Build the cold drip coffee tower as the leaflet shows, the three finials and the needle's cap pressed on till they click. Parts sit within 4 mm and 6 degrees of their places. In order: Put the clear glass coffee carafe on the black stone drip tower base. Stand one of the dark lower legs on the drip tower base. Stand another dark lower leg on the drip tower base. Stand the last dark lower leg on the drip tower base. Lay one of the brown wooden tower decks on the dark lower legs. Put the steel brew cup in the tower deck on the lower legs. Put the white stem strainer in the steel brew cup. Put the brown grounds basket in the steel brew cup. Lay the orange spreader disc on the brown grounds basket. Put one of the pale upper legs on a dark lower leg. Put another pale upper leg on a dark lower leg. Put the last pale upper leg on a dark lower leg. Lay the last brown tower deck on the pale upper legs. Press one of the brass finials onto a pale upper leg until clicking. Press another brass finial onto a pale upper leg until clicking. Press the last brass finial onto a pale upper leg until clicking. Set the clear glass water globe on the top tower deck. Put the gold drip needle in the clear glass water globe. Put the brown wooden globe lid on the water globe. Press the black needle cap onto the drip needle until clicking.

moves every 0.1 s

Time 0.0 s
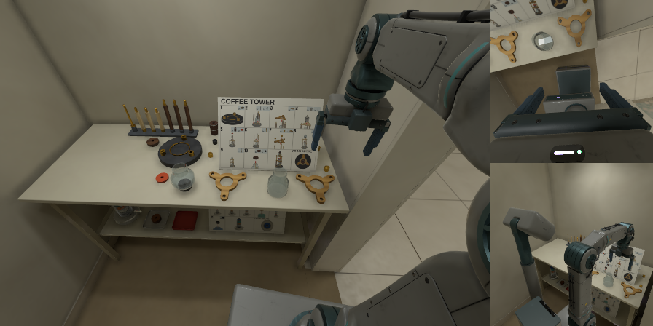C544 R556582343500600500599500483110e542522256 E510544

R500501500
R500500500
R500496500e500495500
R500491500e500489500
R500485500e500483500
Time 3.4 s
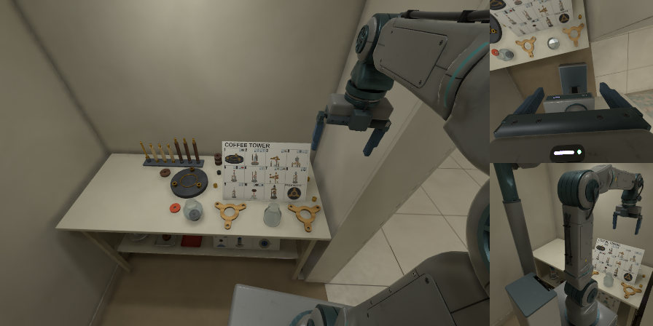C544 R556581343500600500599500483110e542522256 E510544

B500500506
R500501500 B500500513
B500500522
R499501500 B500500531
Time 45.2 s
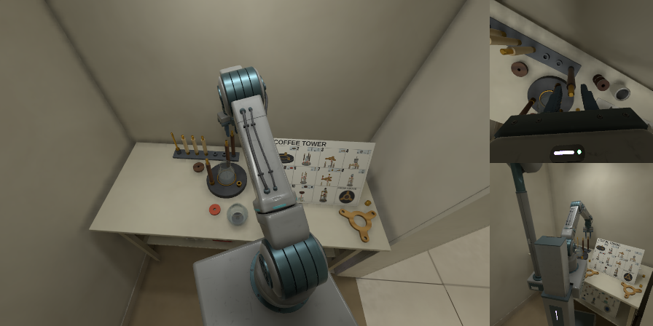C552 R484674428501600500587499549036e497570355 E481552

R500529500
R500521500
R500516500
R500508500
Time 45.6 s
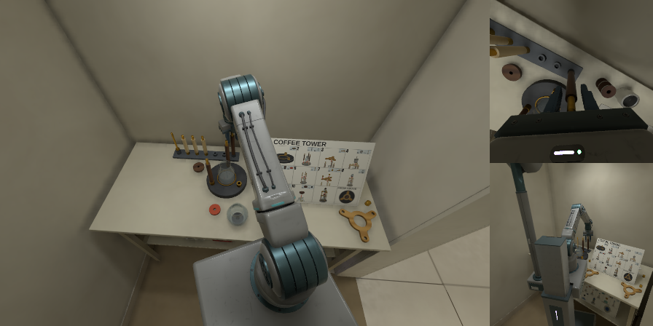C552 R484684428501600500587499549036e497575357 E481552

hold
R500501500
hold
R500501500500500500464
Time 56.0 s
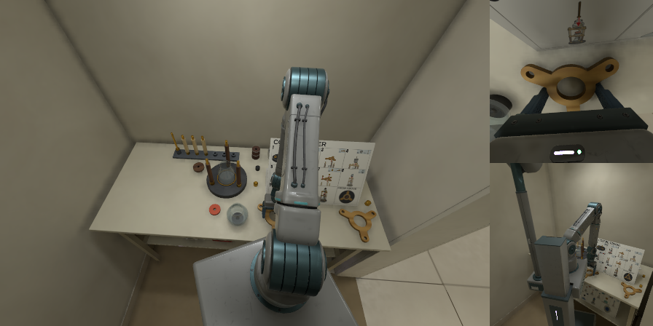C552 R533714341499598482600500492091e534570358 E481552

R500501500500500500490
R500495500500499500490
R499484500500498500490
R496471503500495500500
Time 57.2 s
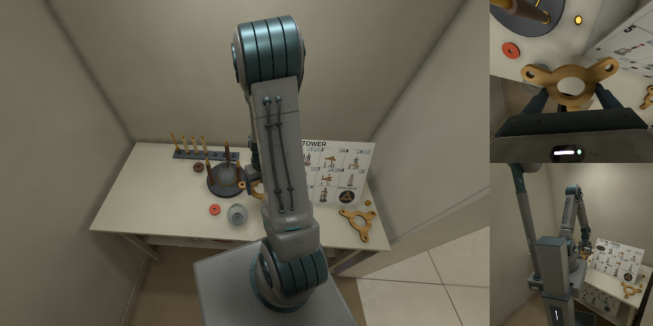C552 R514673354507598484592500538091e508537329 E481552

R474461522500482500500e489483469
R473463525500482500500
R470467528500482500500
R468474532500483500500
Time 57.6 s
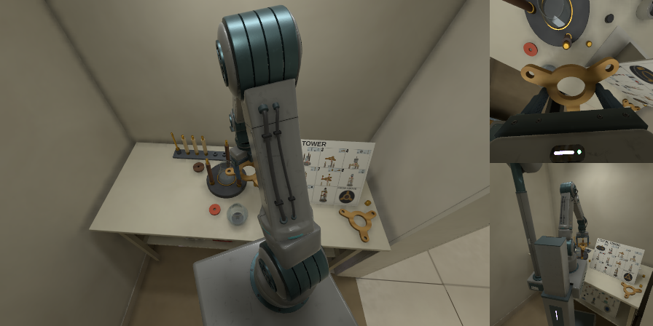C552 R502658365511598486580500560091e504532319 E481552

R465482536500483500500
R463492538500483500500
R462500538500485501500
R465505535500487501500
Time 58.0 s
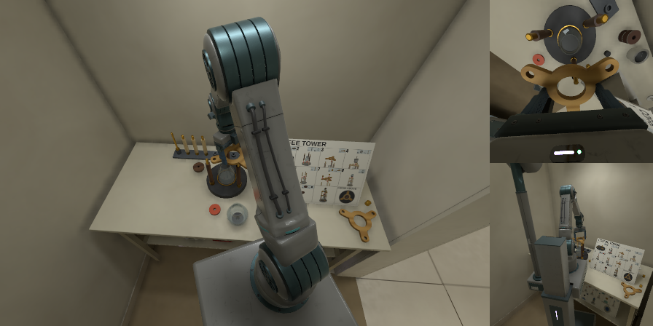C552 R487655381514598488564500577091e498537324 E481552

R471508530500490500500
R478510522501493500500
R486512514
R493511507
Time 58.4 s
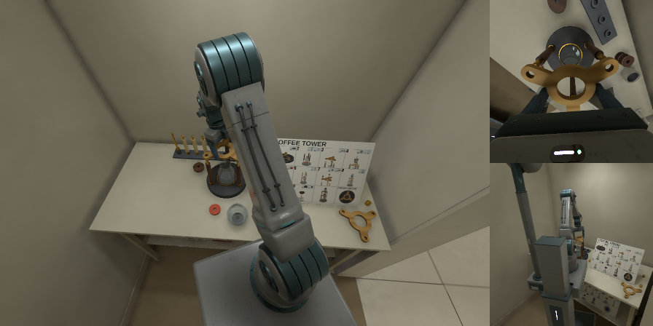C552 R479659389515598490557500582091e493544331 E481552

hold
hold
hold
hold
R500502500500499500500
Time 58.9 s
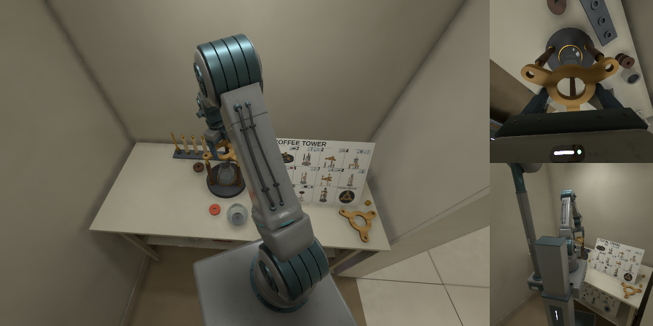C552 R479659389514598490557500582091e492545332 E481552

R499504500
R499506500
R500507501
R500507501
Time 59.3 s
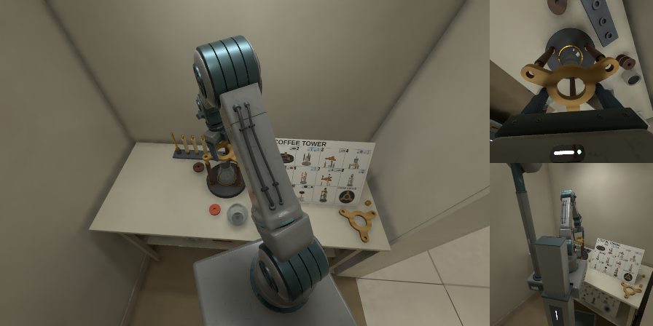C552 R478661389515598490556500583091e492546333 E481552

R500507500
R500507499
R500507499
R500506500
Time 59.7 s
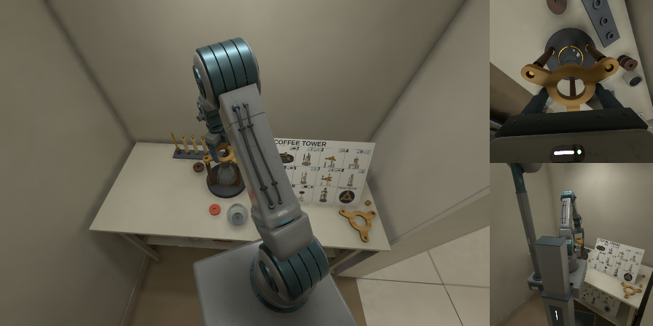C552 R478664389515598490556500583091e491547334 E481552

R500506501
R500506501
R501507500
R501507500
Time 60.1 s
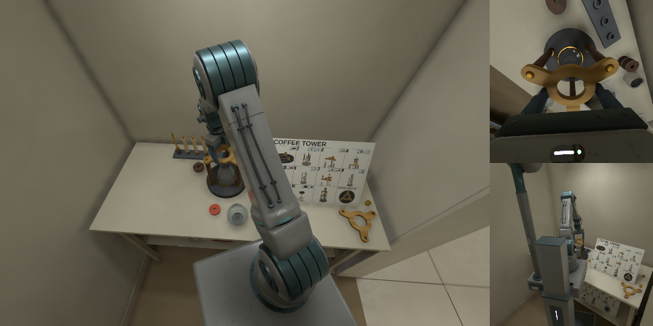C552 R478666389515598490556500583091e491548335 E481552

R500507499
R500506500
R500507500
R500507500
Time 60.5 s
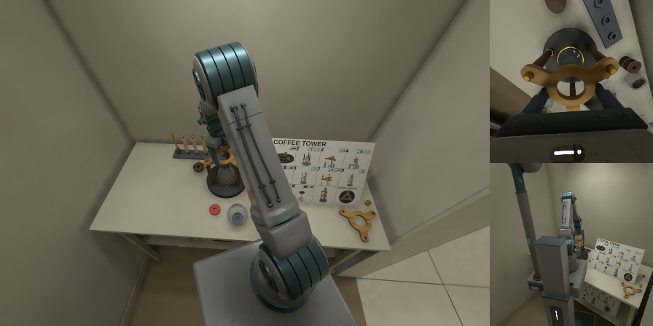C552 R478669389515598490556500583091e490549336 E481552

R500506500
R500505500
R500501500
hold
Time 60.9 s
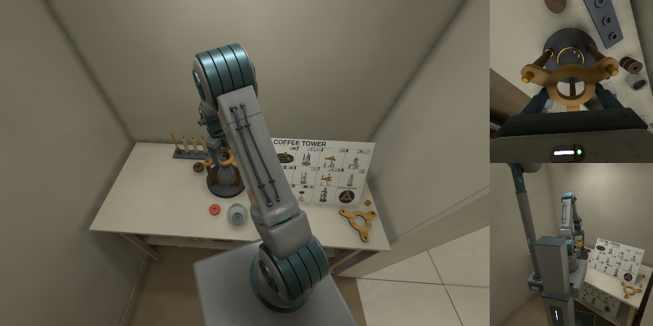C552 R478670389514598490556500583091e490550337 E481552

hold
hold
hold
hold
R500501500500500500515
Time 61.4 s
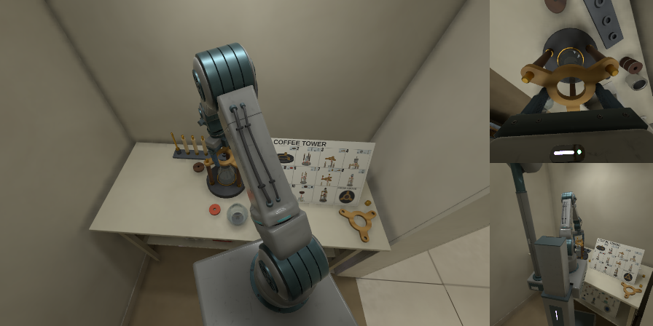C552 R478670389514598490556500583092e490550336 E481552

hold
hold
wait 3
R502493501
R505485502
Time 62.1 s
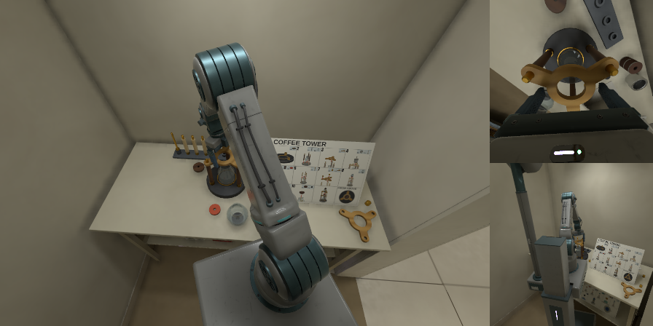C552 R478669389515598490556500583106e490549336 E481552

R510481506
R515483510
R526485519
R536487525
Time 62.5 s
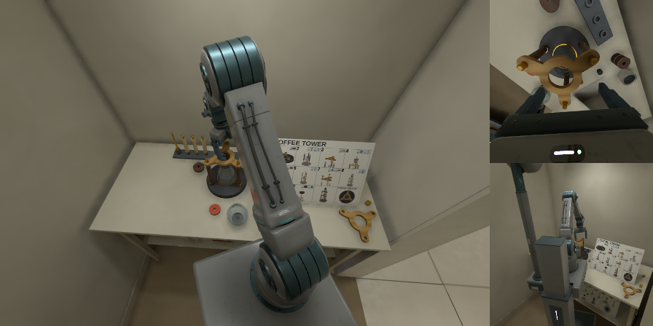C552 R483662392514598490556500583106e495546335 E481552

R543493530
R544500531
R543508532
R542513531
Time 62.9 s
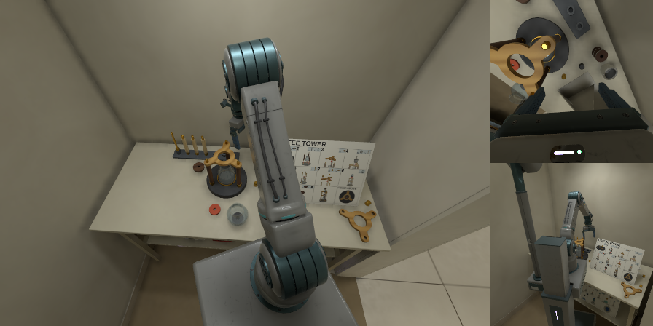C552 R503660407514598490556500583106e503550342 E481552

R542517531501502501500
R542518530502504502500
R542521528503507503500
R541523525504509504500
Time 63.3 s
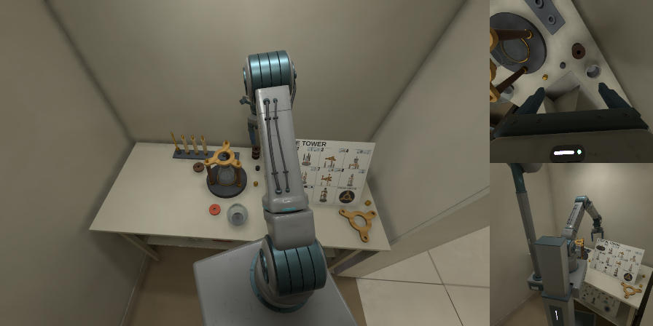C552 R520667419511599491561500579106e513559352 E481552

R538525520504509505500
R534526516504509504500
R526534511504509504500
R519541509504509504500
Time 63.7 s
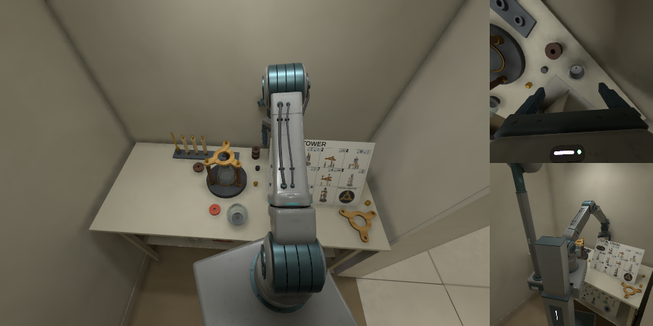C552 R534678426504600495571501570106e523568358 E481552

R512542506504508503500
R506538503503506502500
R502530501502503501500
R501522500
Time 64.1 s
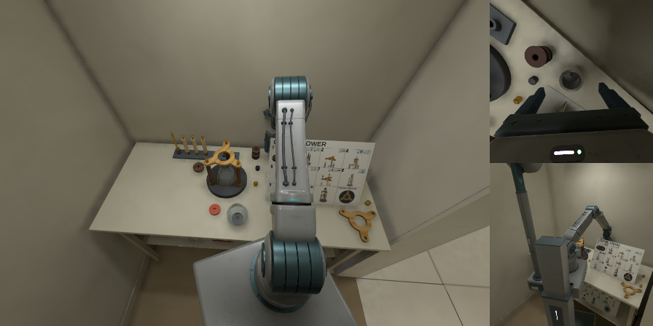C552 R538694427500600498577501564106e527578363 E481552

R500512500501501500500
hold
R500501500
hold
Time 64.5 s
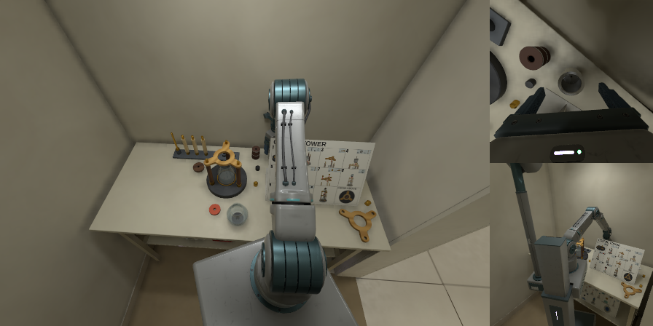C552 R538697428500600499577500563106e527580363 E481552

hold
hold
R499509500500500500472
R499517501
R499521501
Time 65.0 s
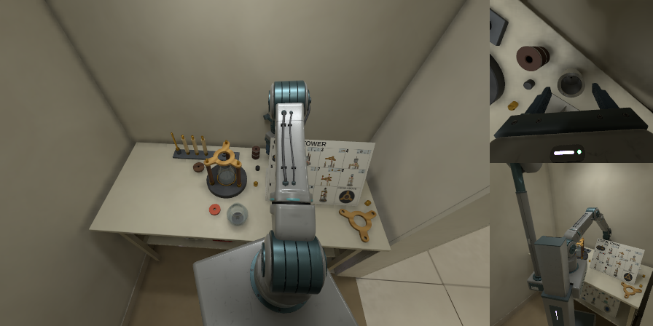C552 R537700428500600499577500563078e527582364 E481552

R500519500
R500516499
R500513500
R499507501
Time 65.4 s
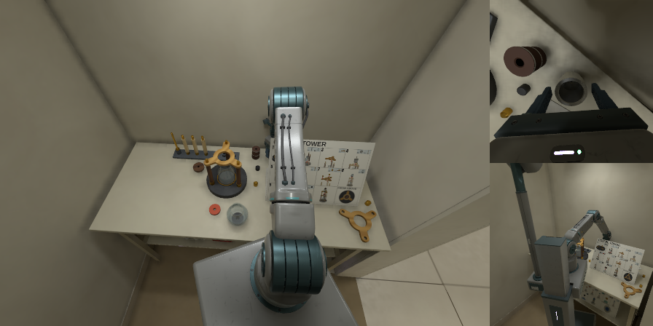C552 R537706428500600499577500563078e528587366 E481552

hold
hold
hold
R500501500500500500460
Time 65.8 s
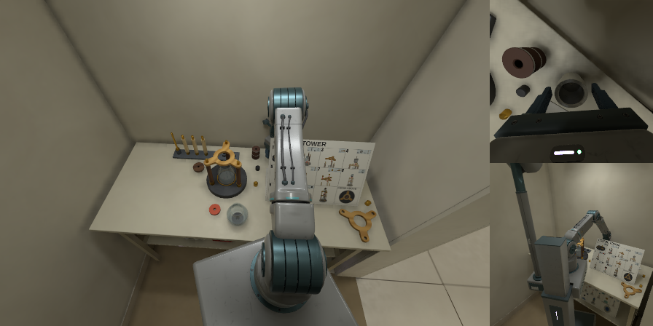C552 R537707428500600499577500563078e528587366 E481552

R500501500500500500460
R500501500500500500460
R501501500500500500490
R501499500501500500490
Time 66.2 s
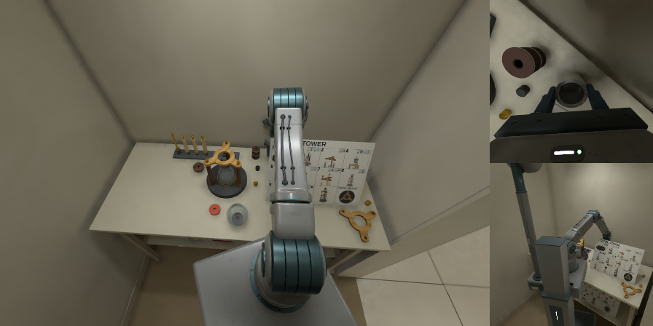C552 R537707428500600499577500563059e528587366 E481552

R500490500500500500490
R499477500
R498463500500500500500e494471490
R498454500e494466487
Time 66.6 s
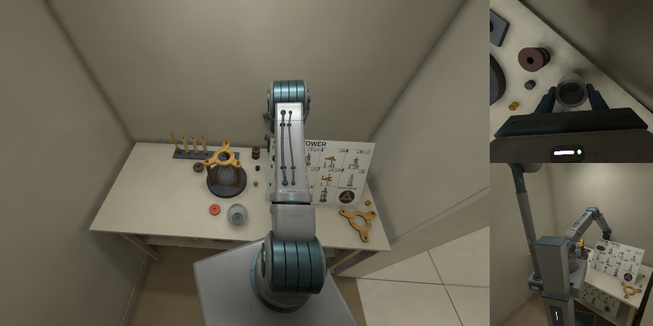C552 R537696428500600500577500563059e527581364 E481552

R496449500e494464484
R494448500
R488447500500501500500
R483450500
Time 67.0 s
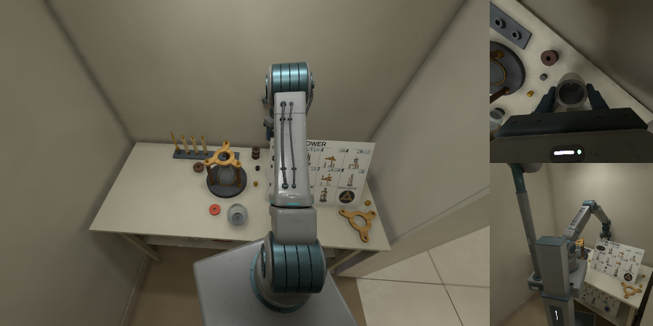C552 R533673428500600500578500563059e524566357 E481552

R476456500
R470462500500501500500
R463468496
R458472490500501500500
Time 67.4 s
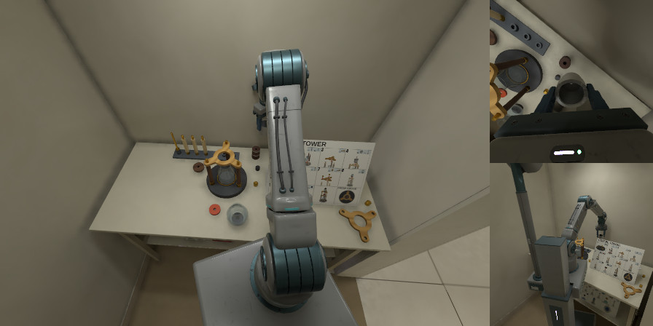C552 R522659427500600500579499562059e518557351 E481552

R457477481500501500500
R459481473500502500500
R461485467
R462489464499501501500
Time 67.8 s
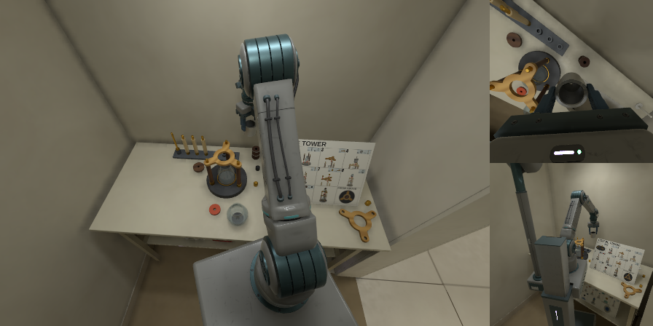C552 R503650415501600501580499560059e509548341 E481552

R462493462499501501500
R462497461
R462502461500501500500
R463507463
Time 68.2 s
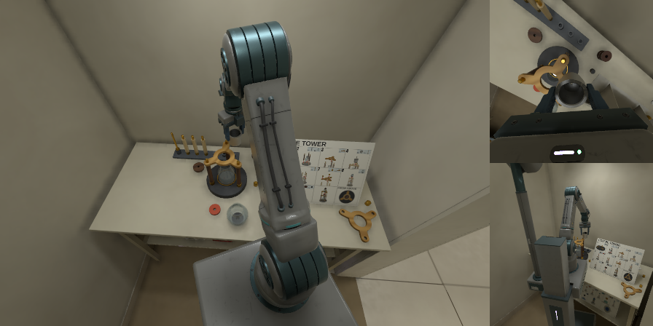C552 R489649401500600501581500559059e503540331 E481552

R468511470500501500500
R475513477
R484514485
R491513491
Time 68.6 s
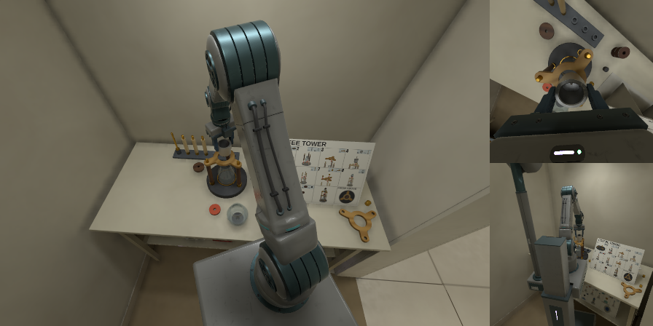C552 R478654391500600501581500558059e499538327 E481552

R496509496
hold
hold
hold
R500502500
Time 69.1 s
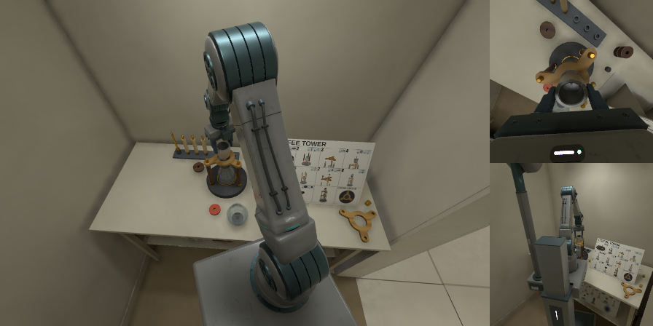C552 R477656390500600501581500558059e498539327 E481552

R500504500499500499500
R500506500
R500506501
R500506500
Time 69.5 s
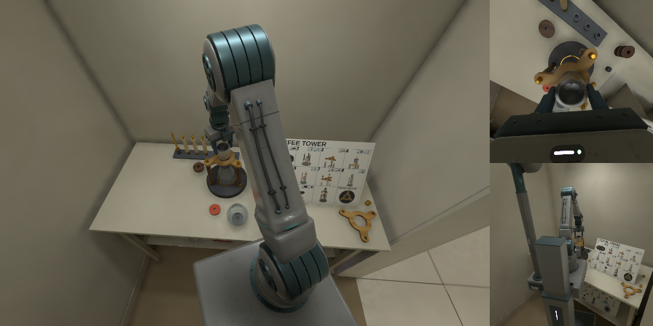C552 R477658390501600500581500558059e497540328 E481552

R500506500
R500507500
R501507500
R501506500
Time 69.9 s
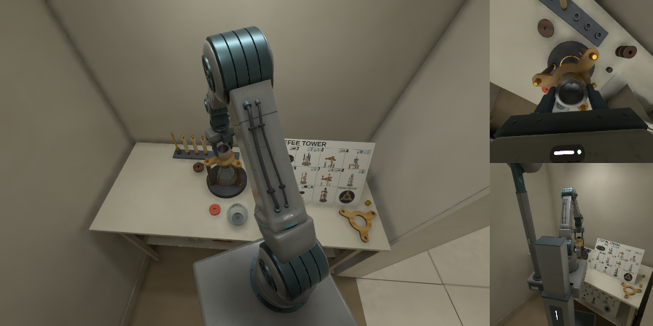C552 R477660390501600500581500558059e496541330 E481552

R500506500
R500506500
R500507500
R500507499
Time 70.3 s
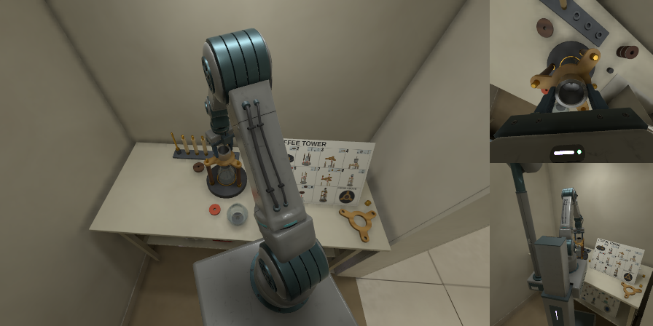C552 R477662390501600500581500558059e496542331 E481552

R500507499
R500506500
R500506500
R500506500
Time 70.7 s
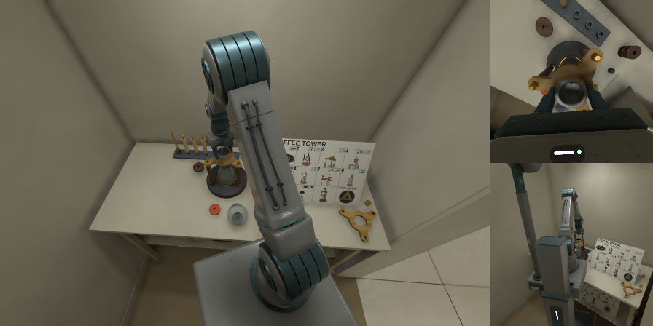C552 R477665390501600500581500558059e495544332 E481552

R500506500
R500505500
hold
R500501500
hold
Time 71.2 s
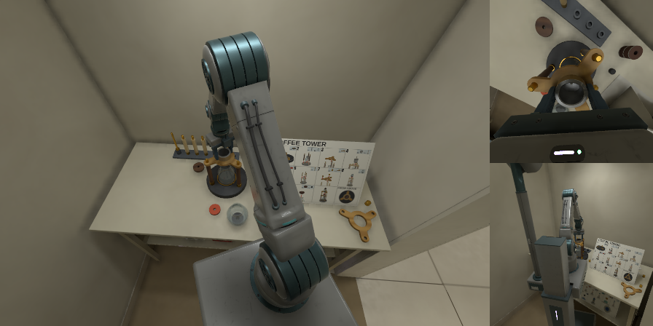C552 R477666390501600500581500558059e495544333 E481552

hold
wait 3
R501501500500500500515
hold
hold
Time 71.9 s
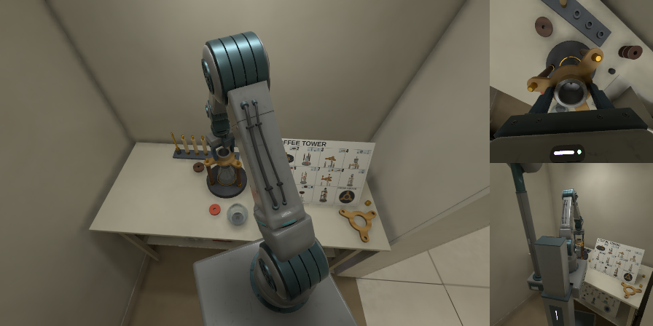C552 R477666390501600500581500558072e495544333 E481552

hold
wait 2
R500490500500502500500
R502479500500503500500
R510471502500506500500
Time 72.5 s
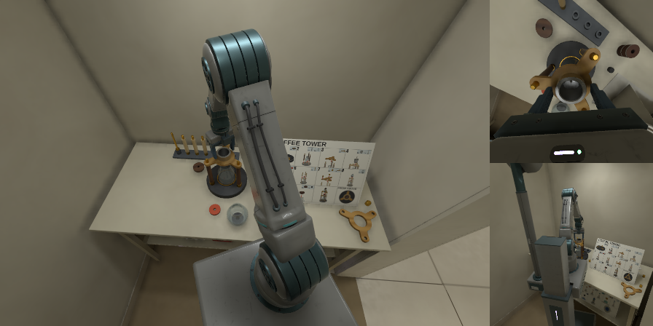C552 R477663390501600500582500557074e496542330 E481552

R520470504500509500500
R533470507501512501500
R544471508501514501500
R551475509501516500500
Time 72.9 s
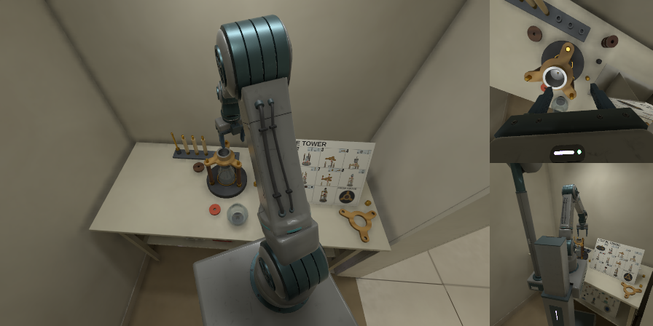C552 R490649393500600501591500542074e503536325 E481552

R553480511501517500500
R553486512501518500500
R555490513501518500500
R556496514501518500500
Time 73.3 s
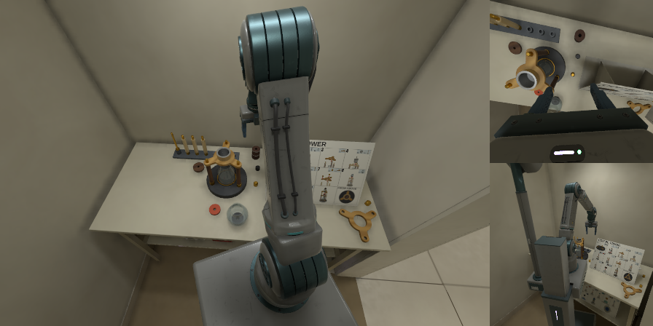C552 R512642397500600502598500518074e511534324 E481552

R555500515502519500500
R553503515502519500500
R552505515502519500500
R552507514501519500500
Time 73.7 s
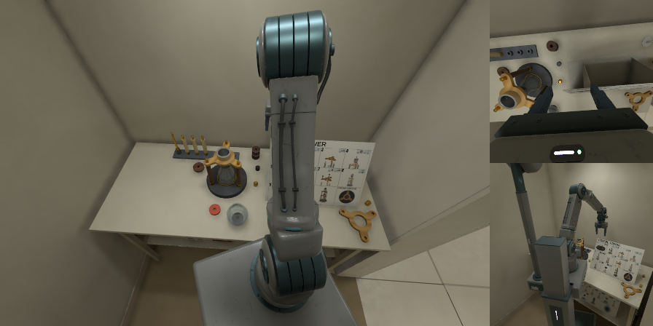C552 R535642404501600505600500491074e518536329 E481552

R552508514501519499500
R552508513502519499500
R551509512502519499500
R552510512502519499500
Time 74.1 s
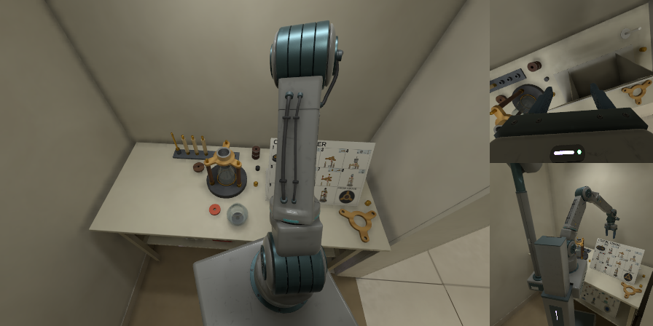C552 R554645408503600506594500467074e524542336 E481552

R552512511501519499500
R552514511501519499500
R552516510502519499500
R552519509502518499500
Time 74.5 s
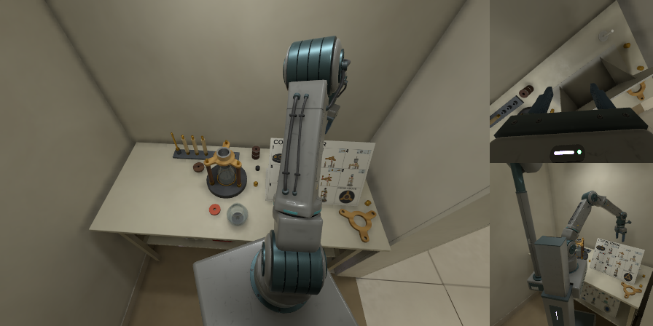C552 R578650414506600506580499439074e533551345 E481552

R552522507502518499500
R552525506501519499500e522531519
R551528505501519498500
R550531504501517498500
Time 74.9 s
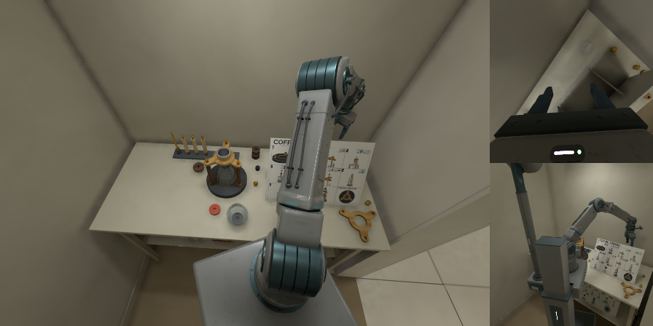C552 R600660416509599505560499420074e543564353 E481552

R548533503501516499500
R547536502501516499500
R542538502501515498500
R534538501501512498500
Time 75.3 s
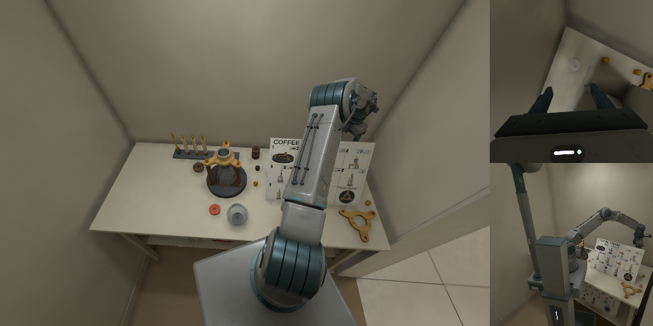C552 R617672417511599504543499410074e555581358 E481552

R525535501501509499500
R516529501501505499500
R508523501
R502513501
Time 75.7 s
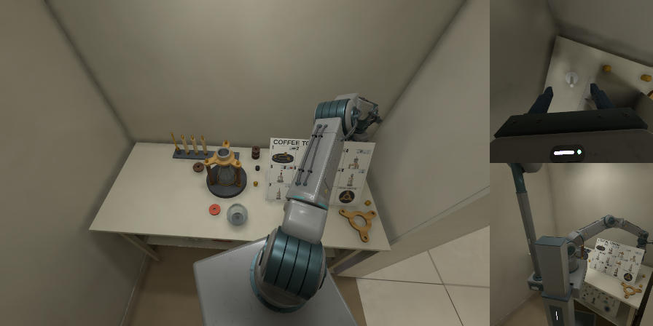C552 R627687417513599503532499405074e561593360 E481552

hold
hold
hold
R500511499500500500460
R499521499500500500460
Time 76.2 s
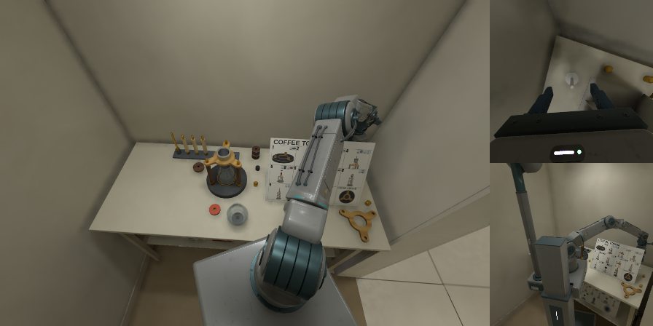C552 R627689418513599504532499405072e562594360 E481552

R499527499500500500460
R500525500501500500490
R500521499
R500516500500500500500
